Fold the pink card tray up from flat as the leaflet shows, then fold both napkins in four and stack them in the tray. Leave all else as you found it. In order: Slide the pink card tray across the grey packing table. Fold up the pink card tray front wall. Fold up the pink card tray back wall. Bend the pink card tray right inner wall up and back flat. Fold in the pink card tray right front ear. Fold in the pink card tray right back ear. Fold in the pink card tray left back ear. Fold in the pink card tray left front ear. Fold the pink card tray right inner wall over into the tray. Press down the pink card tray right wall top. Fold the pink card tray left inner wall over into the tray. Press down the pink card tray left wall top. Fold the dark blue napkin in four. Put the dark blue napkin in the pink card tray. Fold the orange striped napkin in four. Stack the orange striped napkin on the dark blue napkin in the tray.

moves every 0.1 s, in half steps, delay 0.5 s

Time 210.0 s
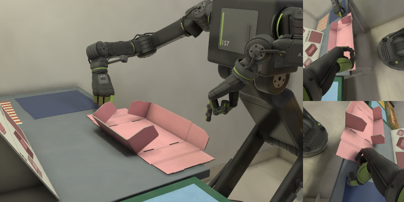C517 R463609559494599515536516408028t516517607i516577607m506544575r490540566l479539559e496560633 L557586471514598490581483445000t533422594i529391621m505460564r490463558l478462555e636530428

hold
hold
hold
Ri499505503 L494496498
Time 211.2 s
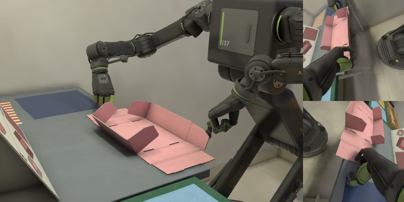C517 R463608558494599515536516408028t516517607i516576608m506544575r490540566l479539559e496560633 L555597468514598490581482444000t533422594i529391621m505460564r490463558l478462555e635533428

L470492495
L470490501
L470488505
L472486511
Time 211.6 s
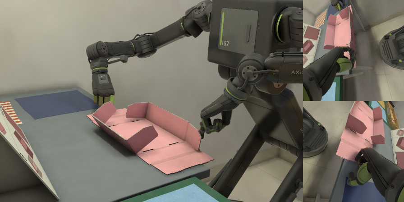C517 R463609558494599515536516408028t516517607i516576607m506544575r490540566l479539559e496560633 L550595465514598490581483444000t533422594i529390621m505460564r490463558l478462555e630533427

L474486515
L477488519i500498499
L479490523
L481490525
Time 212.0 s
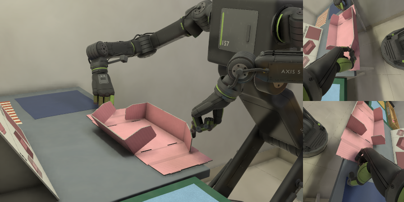C517 R463609558494599515536516408028t516517607i516576607m506544575r490540566l479539559e496560633 L543594464514598490581482444000t533422594i529391622m505460564r490463558l478462555e625534427

L483490527i501497499
L485492528
L487496528
L489498530
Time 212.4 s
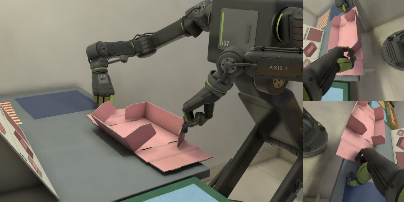C517 R463609558494599515536516408028t516517607i516576607m506544575r490540566l479539559e496560633 L538591467514598490581482444000t533422594i528391622m505460564r490463558l478462555e618535426

L493498530
L495500532
L497502532
Ri499506503 L499504532
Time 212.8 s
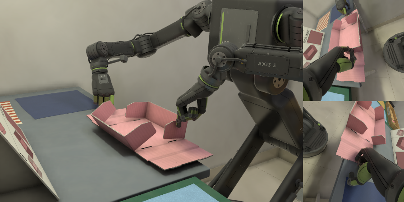C517 R463609558494599515536516408028t516517607i516576607m506544575r490540566l479539559e496560633 L534590473514598490581483445000t533422594i529390621m505460564r490463558l478462555e612536427

L503506532
L507506530
L507508528
L507508524e490500502
